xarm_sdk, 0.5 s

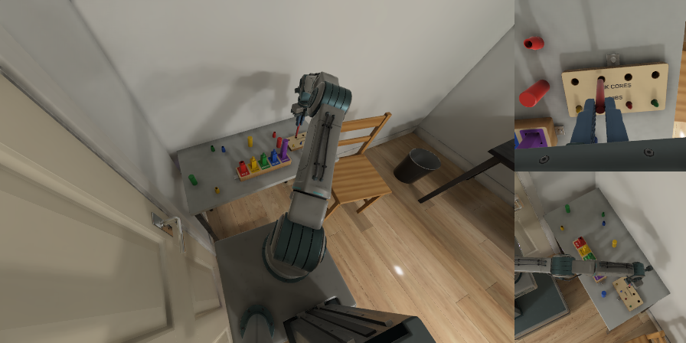R 644 -343 128, 0 0 -100, 7 -100 0, 11. Base. Head -19 55. Camera -8 126 774, 54 -18 -82, -32 -95 0
arm.set_servo_cartesian([644.1, -342.6, 128.4, -180.0, 0.2, 3.9])
arm.set_gripper_position(83)
base.move(0.0, 0.0, 0.0)
head.move(-18.9, 55.4)

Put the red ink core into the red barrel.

arm.set_servo_cartesian([608.6, -239.5, 194.4, -179.9, 0.2, 3.9])
arm.set_gripper_position(69)
